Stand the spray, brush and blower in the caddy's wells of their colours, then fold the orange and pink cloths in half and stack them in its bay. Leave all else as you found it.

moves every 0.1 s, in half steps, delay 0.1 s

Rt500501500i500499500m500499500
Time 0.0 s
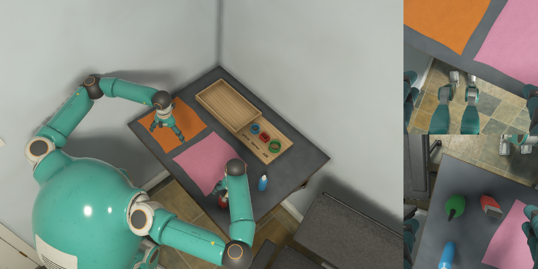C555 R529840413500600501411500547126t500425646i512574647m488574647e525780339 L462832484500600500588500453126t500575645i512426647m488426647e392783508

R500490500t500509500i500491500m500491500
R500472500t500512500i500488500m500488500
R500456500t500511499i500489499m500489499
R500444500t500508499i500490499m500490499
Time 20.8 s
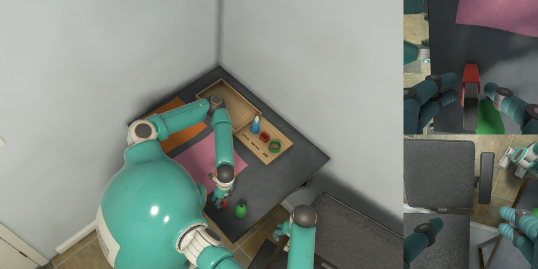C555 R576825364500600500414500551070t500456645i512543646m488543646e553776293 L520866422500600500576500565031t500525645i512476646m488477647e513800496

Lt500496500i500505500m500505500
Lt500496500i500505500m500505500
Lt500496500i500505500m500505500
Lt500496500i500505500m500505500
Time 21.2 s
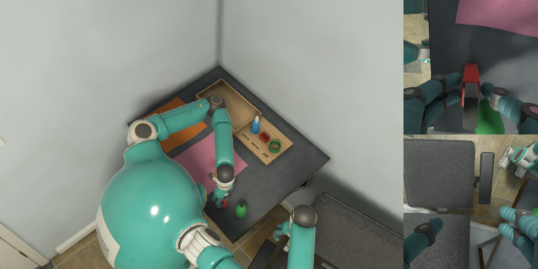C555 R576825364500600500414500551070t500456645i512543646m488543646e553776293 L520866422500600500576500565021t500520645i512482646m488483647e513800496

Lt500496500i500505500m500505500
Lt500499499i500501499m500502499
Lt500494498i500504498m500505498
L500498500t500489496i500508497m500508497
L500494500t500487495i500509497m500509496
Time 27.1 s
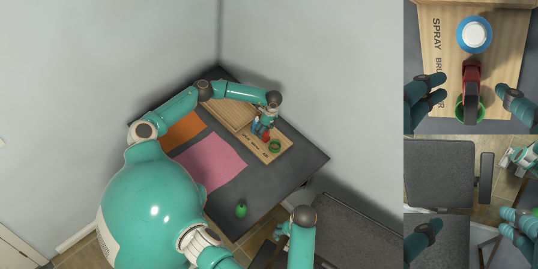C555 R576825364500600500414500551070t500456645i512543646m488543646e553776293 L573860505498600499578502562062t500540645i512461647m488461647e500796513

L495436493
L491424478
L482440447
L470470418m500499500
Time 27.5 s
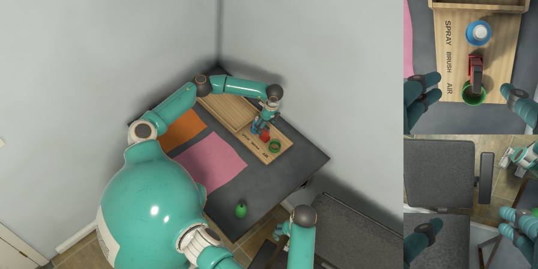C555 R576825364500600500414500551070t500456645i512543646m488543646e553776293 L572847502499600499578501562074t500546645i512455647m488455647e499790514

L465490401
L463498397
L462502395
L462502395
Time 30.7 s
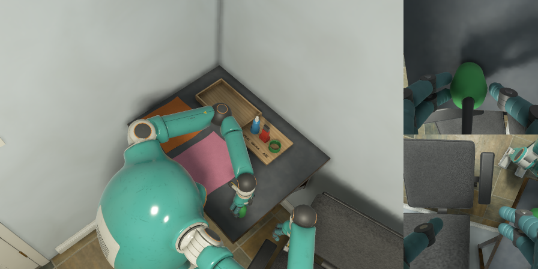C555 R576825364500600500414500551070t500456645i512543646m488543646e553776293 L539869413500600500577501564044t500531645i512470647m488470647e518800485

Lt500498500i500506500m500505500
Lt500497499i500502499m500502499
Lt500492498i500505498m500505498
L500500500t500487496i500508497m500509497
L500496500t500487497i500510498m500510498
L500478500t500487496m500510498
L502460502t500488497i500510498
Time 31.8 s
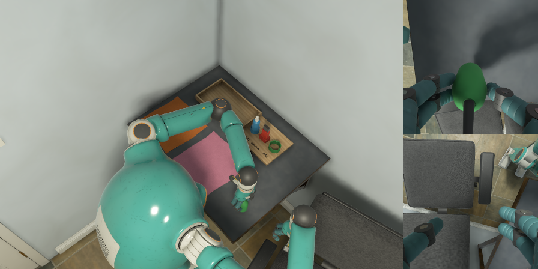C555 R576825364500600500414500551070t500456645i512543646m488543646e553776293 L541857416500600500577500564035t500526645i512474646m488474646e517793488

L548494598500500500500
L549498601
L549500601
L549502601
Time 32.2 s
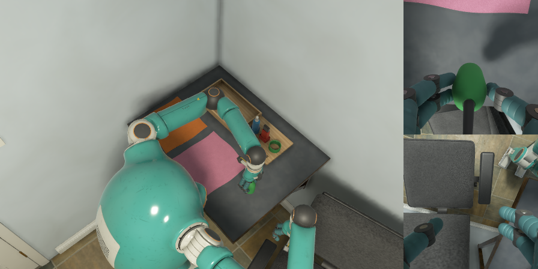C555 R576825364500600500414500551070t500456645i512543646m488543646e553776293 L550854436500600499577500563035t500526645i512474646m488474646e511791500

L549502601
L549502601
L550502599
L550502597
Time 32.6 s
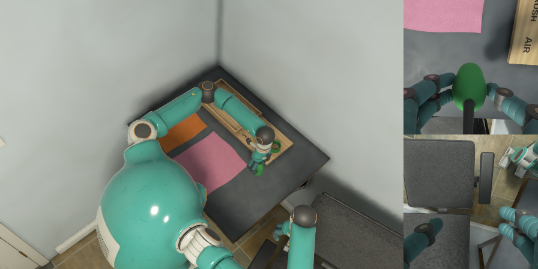C555 R576825364500600500414500551070t500456645i512543646m488543646e553776293 L561854458500600499577501564035t500526645i512474646m488474646e505792507

L545500592502500498500
L538500581
L529500559
L520502540
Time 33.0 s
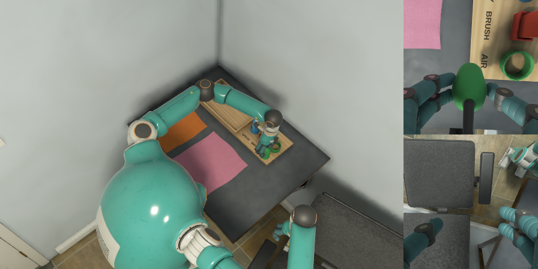C555 R576825364500600500414500551070t500456645i512543646m488543646e553776293 L571854477500600499577500563035t500526645i512474646m488474646e503792509

L511500520
L503500507
hold
hold
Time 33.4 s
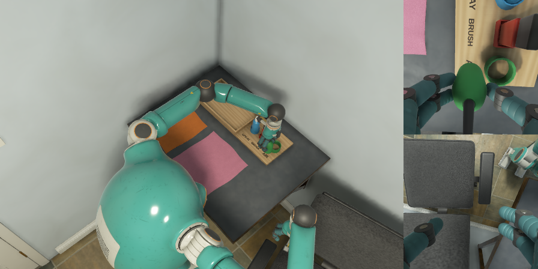C555 R576825364500600500414500551070t500456645i512543646m488543646e553776293 L573854483500600500577500563035t500526645i512474646m488474646e503792509

L513500510
L527502522498500500500
L538502532
L543502537496500497500
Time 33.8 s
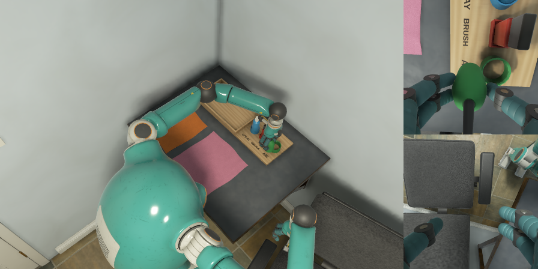C555 R576825364500600500414500551070t500456645i512543646m488543646e553776293 L576855485500600499577500563035t500526645i512474646m488474646e505793508

L538502530
L525506522
L514510512
L507516505
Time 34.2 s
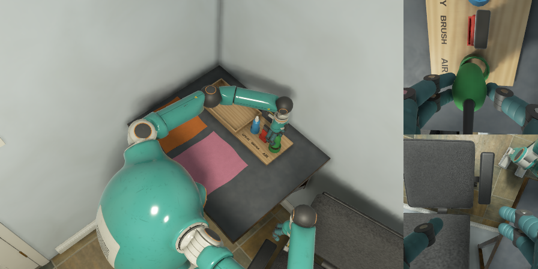C555 R576825364500600500414500551070t500456645i512543646m488543646e554776293 L584855491501600497577501563035t500526645i512474646m488474646e509794502

L502520502
L500522500
L500524500
L500526500
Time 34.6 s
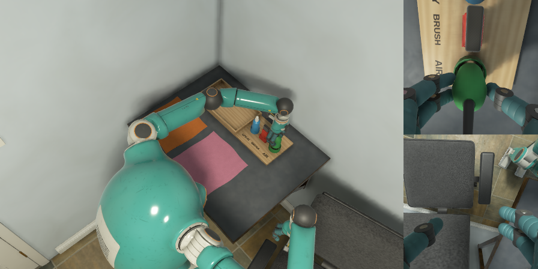C555 R576825364500600500414500551070t500456645i512543646m488543646e554776293 L584859492502600497577500563035t500526645i512474646m488474646e509796501

L500528500
L500526500
L500516500
hold
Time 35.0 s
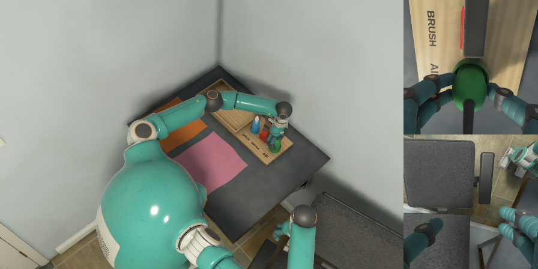C555 R576825364500600500414500551070t500456645i512543646m488543646e553776293 L585865492502600498577500563035t500526645i512474646m488474646e510799501

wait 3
Lt500494498i500505499m500504499
L500498500t500499500i500501500m500501500
L500496500t500502500i500498500m500498500
Lt500502500i500497500m500497500
Lt500503500i500496500m500496500
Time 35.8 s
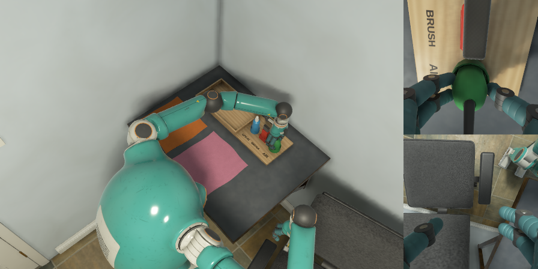C555 R576825364500600500414500551070t500456645i512543646m488543646e554776293 L585865492501600498577500563038t500528645i512473646m488473646e510799501

L500498500t500508500i500493500m500493500
Lt500516500i500485500m500485500
Lt500515500i500486500m500486500
Li500490500
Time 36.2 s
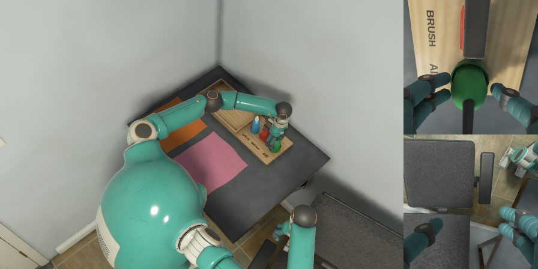C555 R576825364500600500414500551070t500456645i512543646m488543646e553776293 L585865492502600498577500563055t500536645i512465647m488465646e510799501

hold
Rt500496500i500504500m500504500 L500498500
R500500500500494500500t500491500i500509500m500509500 L500482500
R500500500500488500500 L500462500
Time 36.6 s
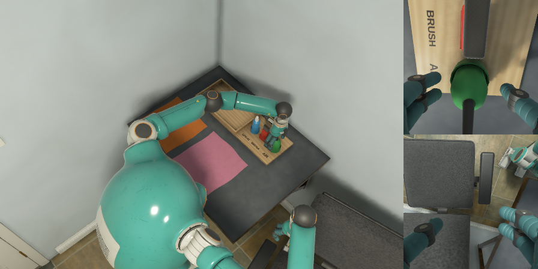C555 R576825364500600500414500551071t500456645i512544646m488544646e553776293 L585865492502600498577500563074t500546645i512455647m488455646e510799501

R500500500500480500500 L500438500
R500500500500474500500 L498422498
R500500500500468500500t500499500 L493416481500498500500
R500500500500466500500 L484422459500494502500
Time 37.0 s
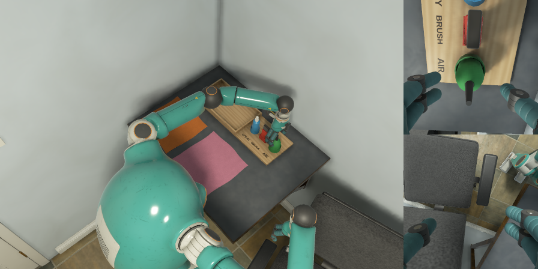C555 R576825364500600500408500539087t500448645i512551646m488551646e554777293 L584853492502600498577500563074t500546645i512455647m488455646e509792502

R500500500500466500500 L474450433500486502500
R500500500500464500500 L466480416502480502500
R500500500500464500500 L465496414502480502500
R500500500500466500500 L469498424502482502500
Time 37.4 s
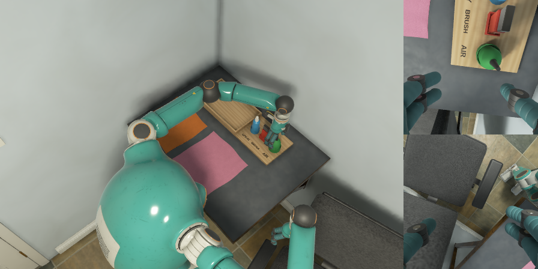C555 R576825364500600500401500514087t500447645i512551646m488551646e554777293 L579842479501600498571500570074t500546645i512455647m488455646e508786504

R500500500500466500500 L478500444500486502500e505490493
R500500500500466500500 L486500461500490502500
R500500500500468500500 L493500481
R500500500500474500500
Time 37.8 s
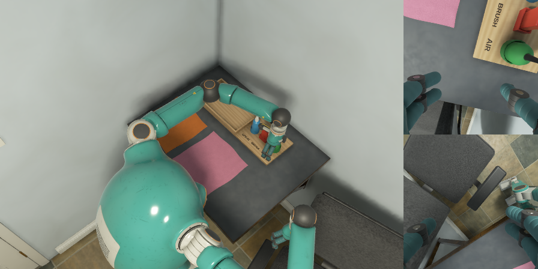C555 R576825364500600500401500488087t500447645i512551646m488551646e554778293 L574841466500600500563500578074t500546645i512455647m488455646e508784503

R500500500500480500500
R500500500500486500500 L500500500
hold
hold
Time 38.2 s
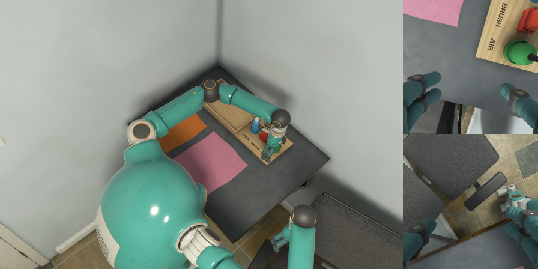C555 R576825364500600500404500473087t500447645i512551646m488551646e554778293 L574842466500600500563500578074t500546645i512455647m488455646e508784502

hold
B500500502
B499500508
B499501517
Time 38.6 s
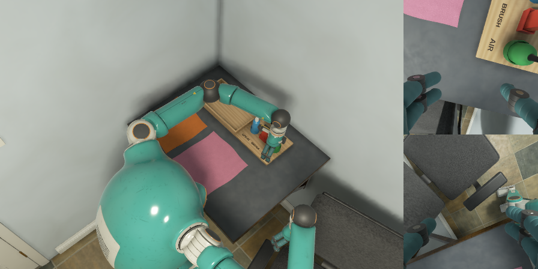C555 R576825364500600500404500472087t500447645i512551646m488551646e554778293 L573842466500600499563501578074t500546645i512455647m488455646e508785502

B499501526
B498501535
B497501543
B497501550
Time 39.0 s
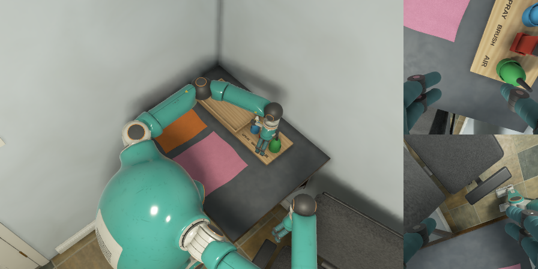C555 R578825375500600500407500464087t500447645i512551646m488551646e561778300 L566842476500600499556501583074t500546645i512455647m488455646e500784506

B497501557
B497501564
B496501570
B496501574
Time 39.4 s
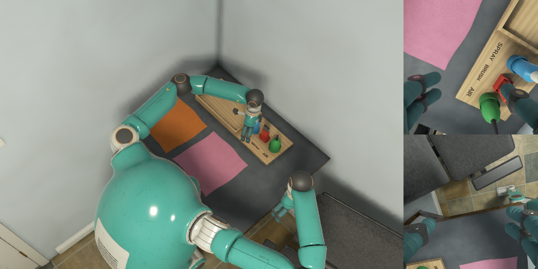C555 R578825396500600500415500448087t500447645i512551646m488551646e574778319 L549842493500600499540500592074t500546645i512455647m488455646e479785511

B496502577
B496502580
B495502582
B495501583
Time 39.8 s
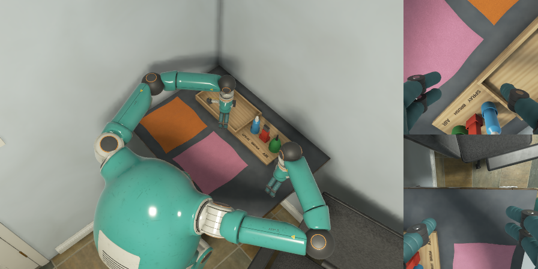C555 R573825423500600500429500429087t500447645i512551646m488551646e586778347 L522842512500600499518501598074t500546645i512455647m488455646e451785513

B495501583
B496502582
B496502580
B496501576
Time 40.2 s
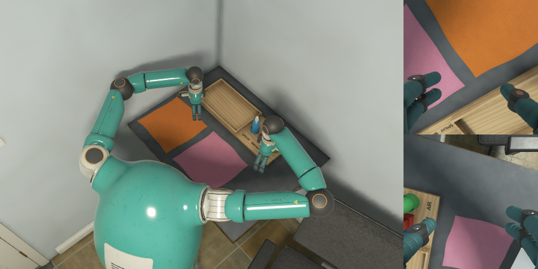C555 R560825450500600500449500414087t500447645i512551646m488551646e592778380 L489842523500600500493500600074t500546645i512455647m488455646e420785507

B496501572
B496501567
B497502562
B497502555
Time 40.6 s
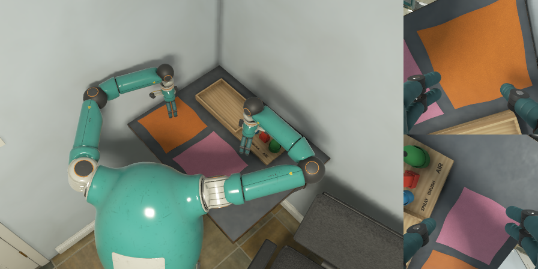C555 R545825470500600500468500405087t500447645i512551646m488551646e591778409 L460842527501600500472501596074t500546645i512455647m488455646e395785496

B497501548
B498500540
B499500531
B499501522
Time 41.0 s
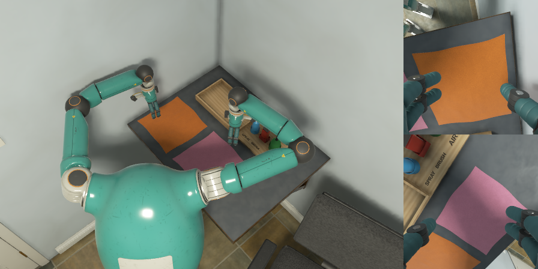C555 R532825481500600500481500402087t500447645i512551646m488551646e586778429 L441841526501600500459500591074t500546645i512455647m488455646e379785485

B499501514
hold
hold
hold
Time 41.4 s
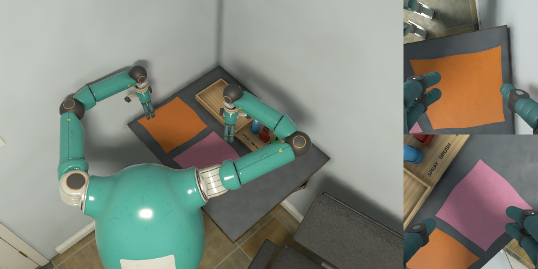C555 R529825484500600500485500401087t500447645i512551646m488551646e584778435 L436842525501600500456501590074t500546645i512455647m488455646e375785481

hold
hold
hold
hold
R490506515500494500500 L505510495500496500500t500505500i500495500m500495500
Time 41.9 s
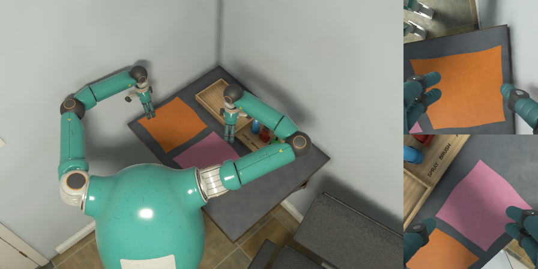C555 R529825484500600500485500401087t500447645i512551646m488551646e584778434 L436842525500600500456501590074t500546645i512455647m488455646e375785482

R477514531500488500500 L508522489500490500500t500507500i500493500m500493500
R464524551500482500500e476562577 L513536484500484500500
R452530563500478500500e465542582 L517540480500482500500
R444534572500474500500e455526584 L518542476500480500500
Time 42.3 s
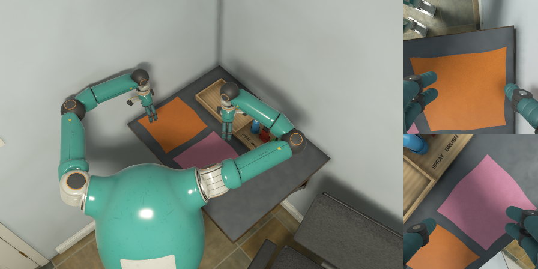C555 R525828490500600500492500400087t500447645i512551646m488551646e582788444 L438846523500600500450500587085t500552645i512450647m488449646e375787482

R441536578500470500500e449522581 L516538476500480500500
R439538582502470500500e443528578 L513532482500486500500
R437538581502470500500e440522572 L510524487500490500500
R439538582502470500500e435520567
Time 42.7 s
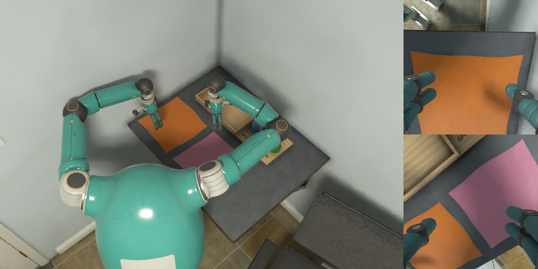C555 R512836506500600499513499401087t500447645i512551646m488551646e570794462 L441854518500600500439500579087t500553645i512449647m488448646e376790482

R439536582502470500500e432524562
R439540582502470502500e426528557
R439540584502470502500 L500500500
R439536584502470500500
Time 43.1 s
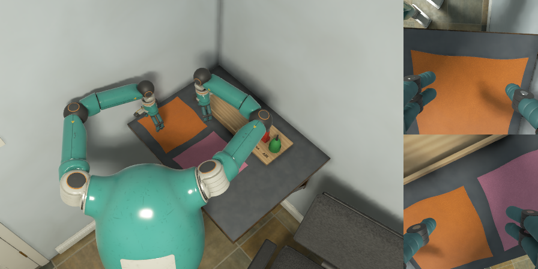C555 R499844524500600499535499406087t500447645i512551646m488551646e555799476 L442855517500600500437500578087t500553645i512449647m488448646e376791482

R441538580502470500500
R446534575502474500500
R454530564502478500500
R464524547502482502500
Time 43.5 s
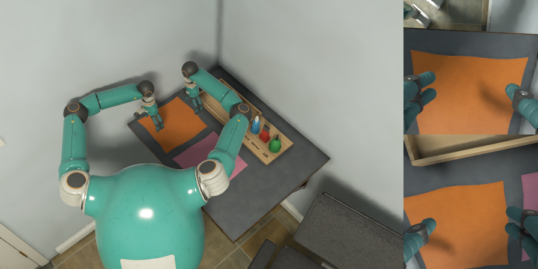C555 R486852541501600499555499416087t500447645i512551646m488551646e536802486 L442855518500600500437500578087t500553645i512449647m488448646e376791482

R475516533502488502500
R487508518502494500500
hold
hold
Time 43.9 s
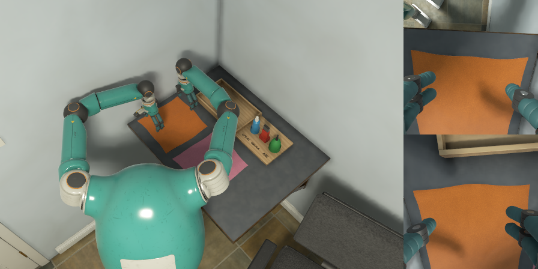C555 R480855548500600500563500422087t500447645i512551646m488551646e526802489 L442855517500600500437500578087t500553645i512449647m488448646e376791482

hold
hold
R502518500 L502518502
R504540501500502500500 L506538503500502500500
